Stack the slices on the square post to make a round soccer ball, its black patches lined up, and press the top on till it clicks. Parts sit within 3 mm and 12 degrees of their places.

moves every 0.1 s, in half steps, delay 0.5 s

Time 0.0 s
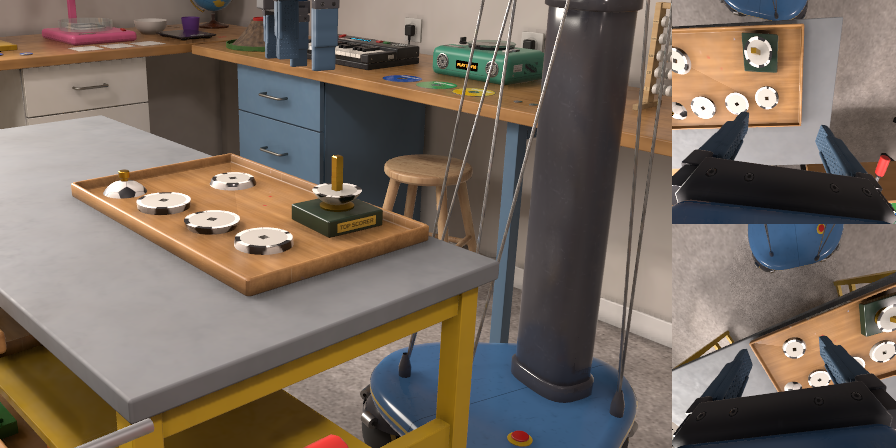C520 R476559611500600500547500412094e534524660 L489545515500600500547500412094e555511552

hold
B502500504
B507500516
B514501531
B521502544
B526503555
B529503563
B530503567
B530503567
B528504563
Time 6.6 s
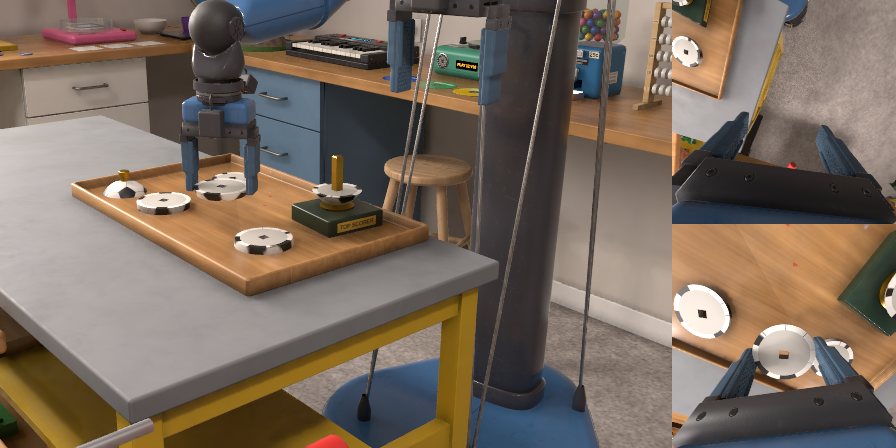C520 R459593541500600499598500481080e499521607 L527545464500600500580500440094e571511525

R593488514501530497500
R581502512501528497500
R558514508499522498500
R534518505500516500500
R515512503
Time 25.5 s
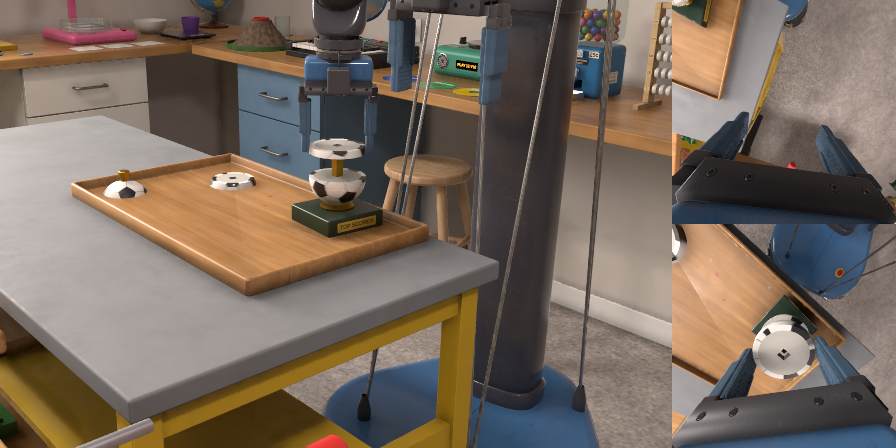C520 R499581546500600500600500502082e513525624 L527545464500600500580500440094e571511525

R500510500
R500510500
R500510500
R500510500
R500510500
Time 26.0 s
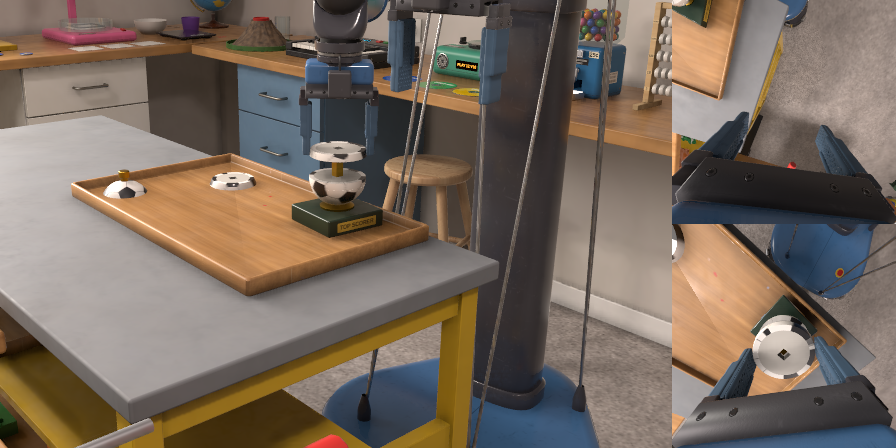C520 R500583546500600500600500502082e513525624 L527545464500600500580500440094e571511526

R500510500
R500508500
R500508500
R501510502
R501510502
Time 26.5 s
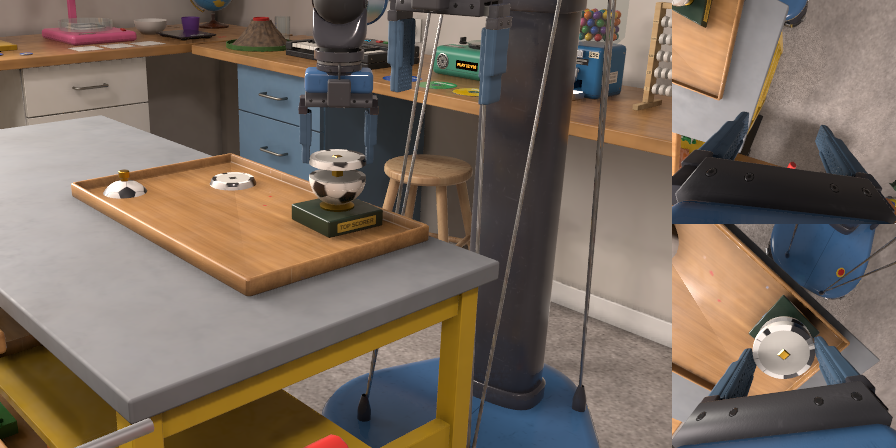C520 R499586546500600500600500502082e513525624 L527545464500600500580500440094e571511526

R500510500
R500510500
hold
hold
hold
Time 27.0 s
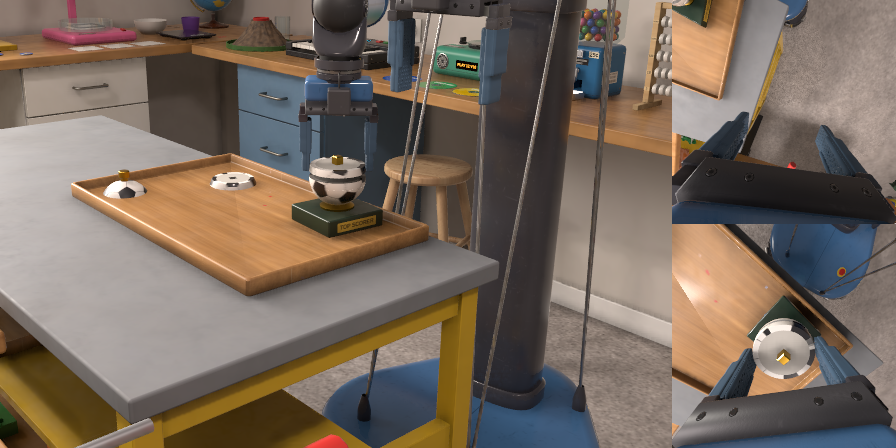C520 R499589546500600500600500502082e513525624 L527545464500600500580500440094e571511526

R501500502500500500512
hold
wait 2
R500496500
R498476501
R494456506
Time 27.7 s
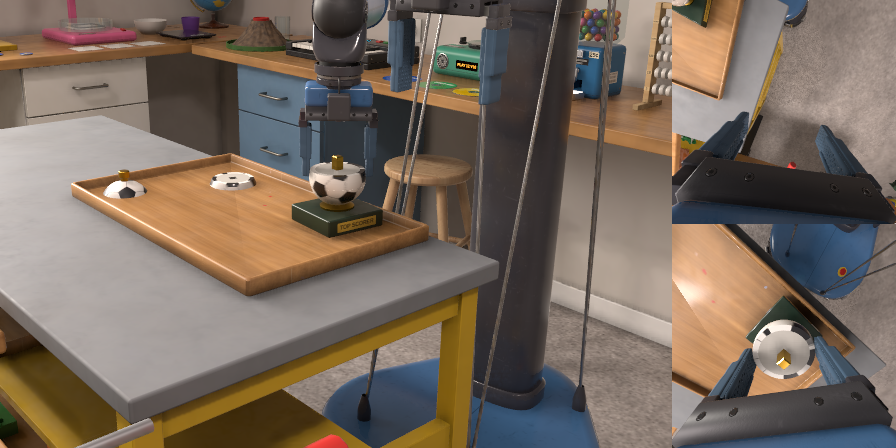C520 R499590546500600500600500502082e513525624 L527545464500600500580500440094e571511526

R472456528500498500500
R449468554
R435490570
R431510575
R428522574500498500500
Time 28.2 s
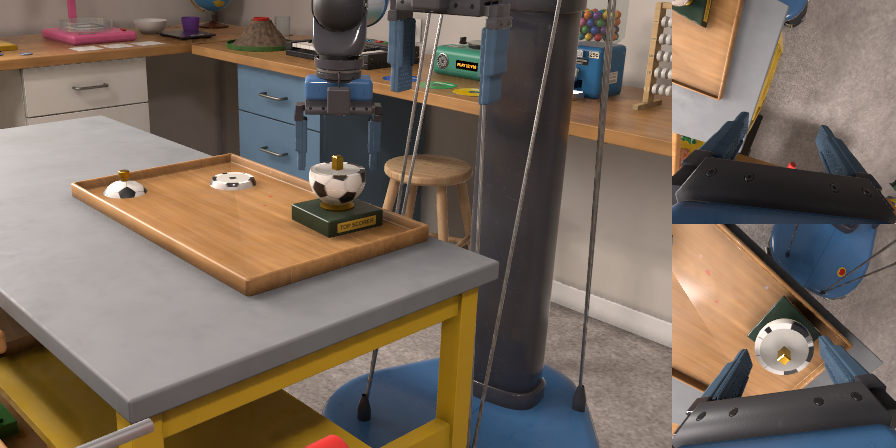C520 R499585546500600500600500502094e513525625 L527545464500600500580500440094e571511526

R428528574
R430530573
R430532573
R430532573501498502500
R432532572
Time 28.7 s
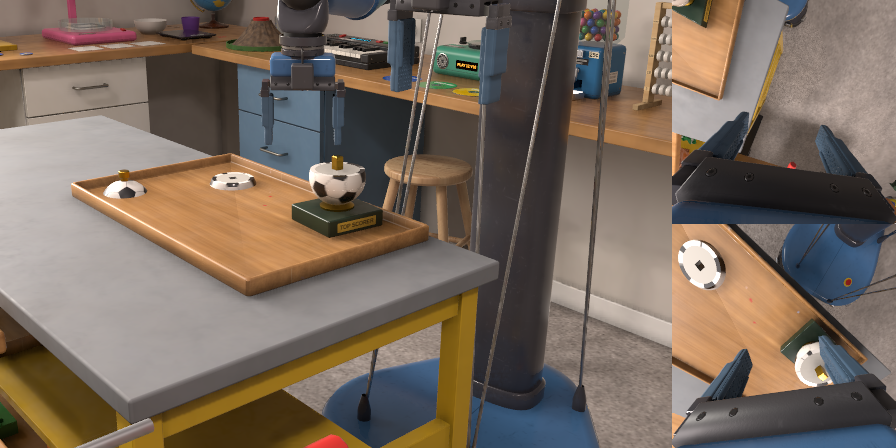C520 R484583562501600500600499503094e516525634 L527545464500600500580500440094e571511525

R438532567
R445528558504498503500
R459522542
R473516526
R487508514
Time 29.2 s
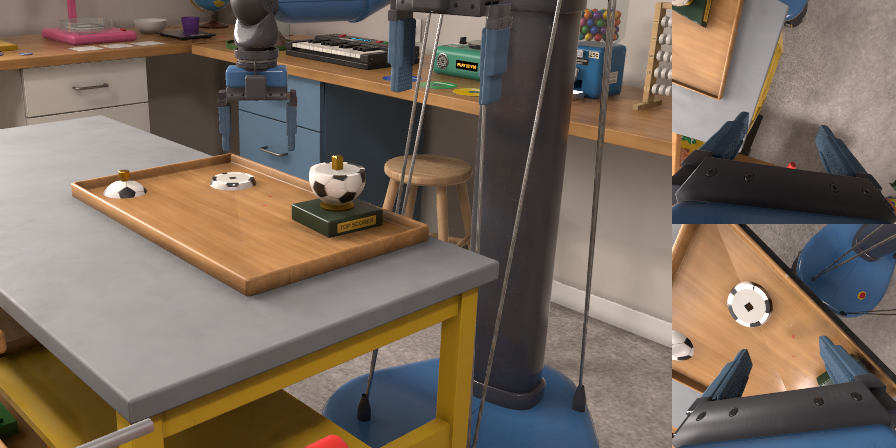C520 R465591582501600499600499505094e522524638 L527545464500600500580500440094e571511525

hold
hold
hold
R501524502
R501548502498500501500
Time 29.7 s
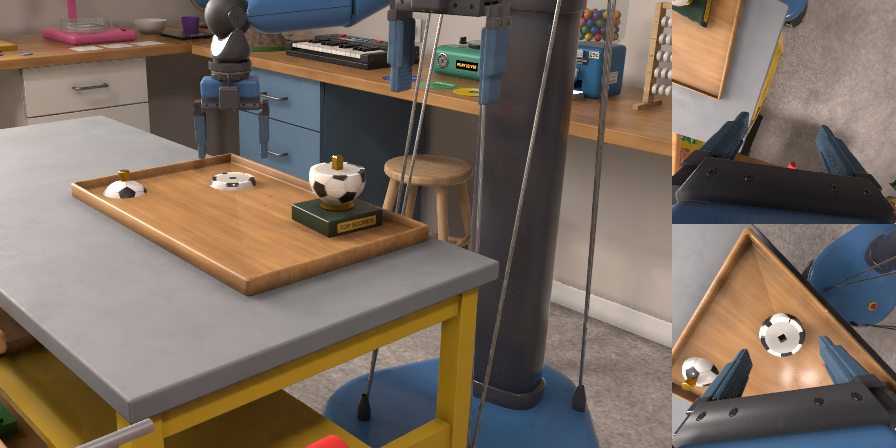C520 R454597594500600500600500506094e522525634 L527545464500600500580500440094e571511526

R500548500
R500536500
R500524500
R500514500500500500497
R500506500
R500502500500500500496
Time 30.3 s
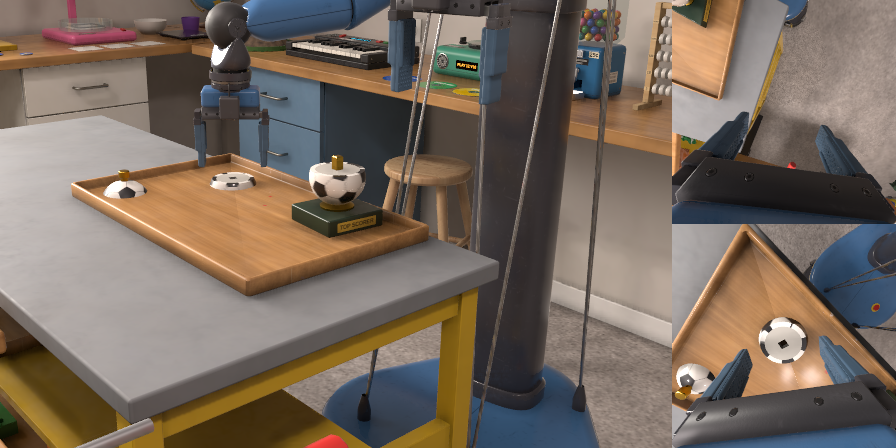C520 R454603595500600500600500506094e521525634 L527545464500600500580500440094e571511526

hold
R500498500500500500497
hold
R501500502500500500497
hold
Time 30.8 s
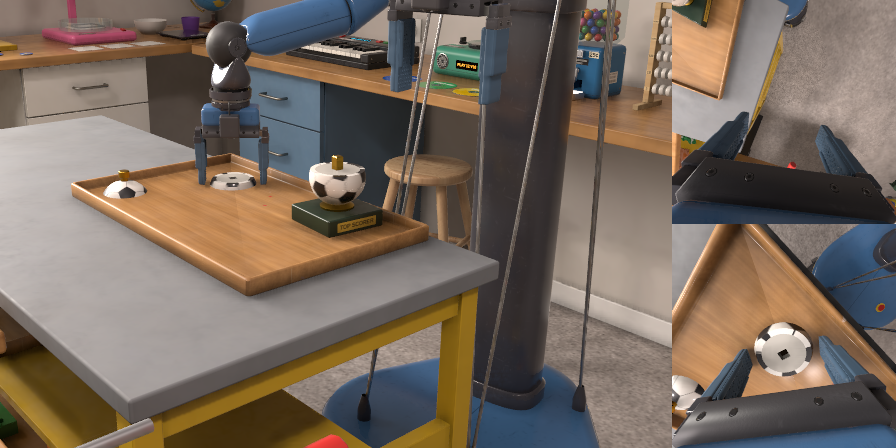C520 R454609594500600500600500506091e520525633 L527545464500600500580500440094e571511526

R500500500500500500497
hold
R500498500500500500497
hold
R502496499
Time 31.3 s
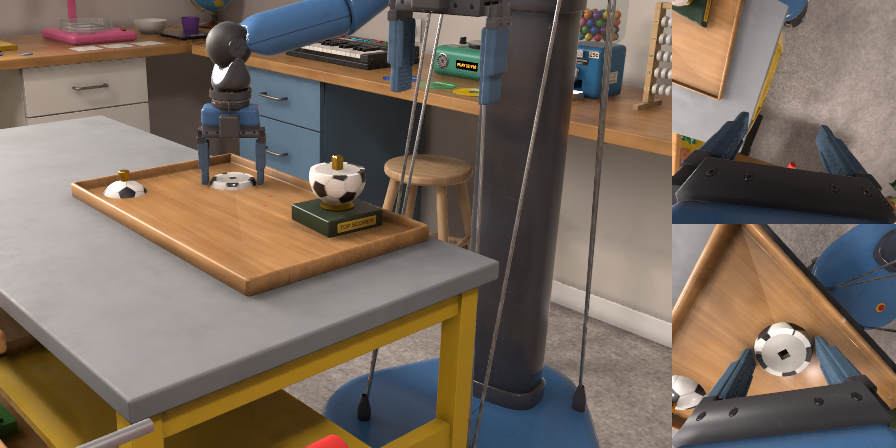C520 R454609595500600500600500506084e520525633 L527545464500600500580500440094e571511526

R504480498
R504460495500502500500
R515442485500512500500
R527430474500524500500
R539432462500536500500
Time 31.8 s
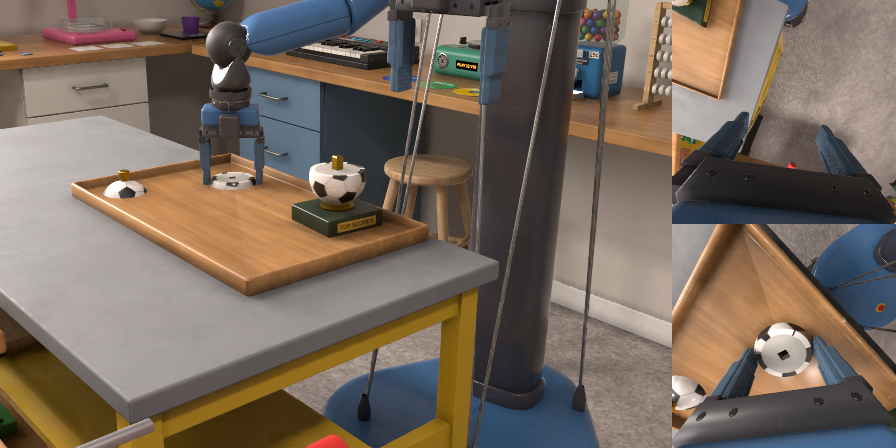C520 R454609595500600500600500506079e520525633 L527545464500600500580500440094e571511526

R548440450499546498500
R555450442499550498500
R559460437499550498500
R561468436499550498500
R562474433499550498500
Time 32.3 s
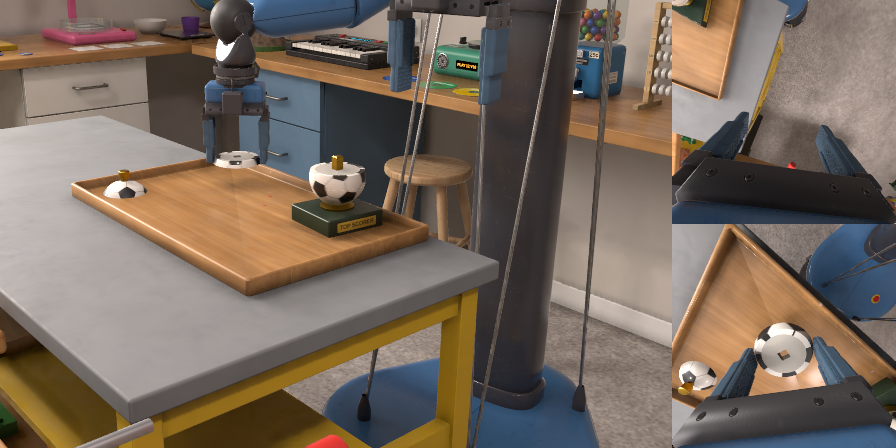C520 R457597591499600500600501496079e523524635 L527545464500600500580500440094e571511525

R564480432499550498500
R566486431499552498500
R567490430499552498500
R567494430499550498500
R562498433499548498500
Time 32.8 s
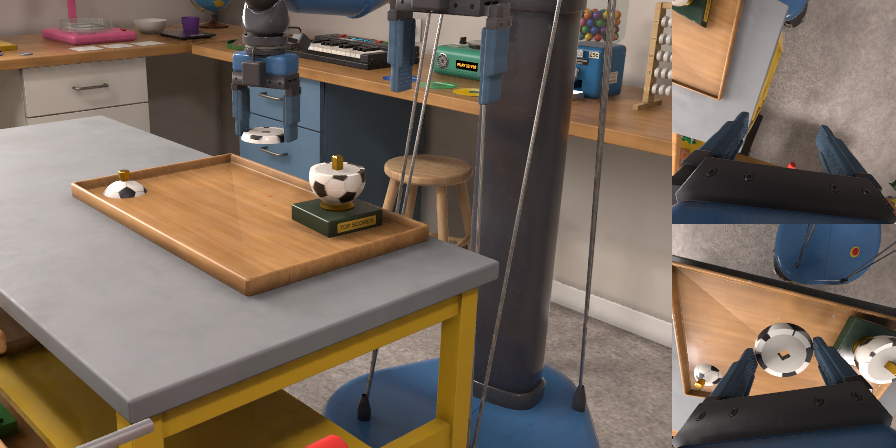C520 R472584575499600500588500452079e521524639 L527545464500600500580500440094e571511525

R555502442499544498500
R542506455499536498500
R527508470499526498500
R515504485499514498500
hold
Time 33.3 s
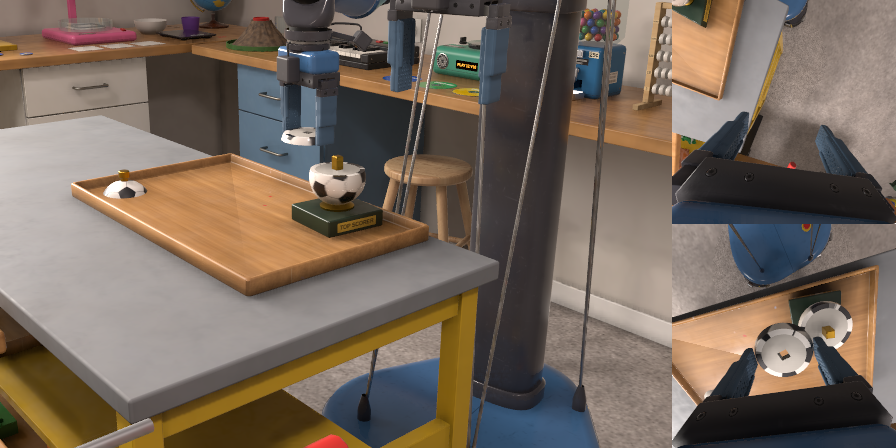C520 R491580555500600500552500415079e514525630 L527545464500600500580500440094e571511526

R500500500
hold
hold
R502502499
R502504499
